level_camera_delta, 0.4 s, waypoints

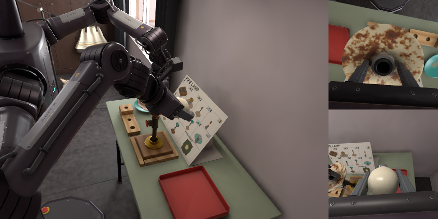R 78 370 543, 62 65 44, 50 10 -86, 56. L 7 555 868, 0 100 0, -44 0 90, 64. Base. Camera 846, 4 57 82, 100 -7 0

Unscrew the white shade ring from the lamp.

R500500499500500500494 L500500500500557500500 B500501500
